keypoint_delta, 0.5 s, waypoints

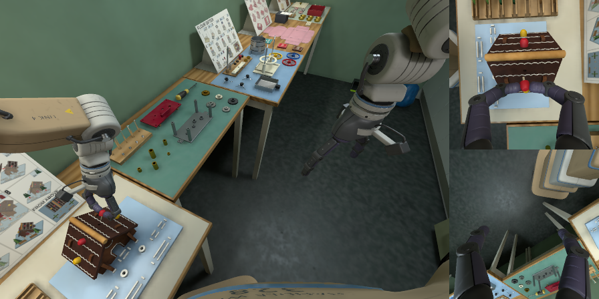R 246 362 275, 0 100 0, -93 0 -37, 123, tips 0 -70 146, 0 70 147. L -334 529 218, -18 92 -35, -89 0 45, 12, tips 0 16 129, 0 -13 130. Base. Camera 673, 0 76 65, 100 0 0

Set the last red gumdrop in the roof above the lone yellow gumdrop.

R499500499496500500504500504t500500500 L498507495512501496491501506t500496498i500505497 B500500501
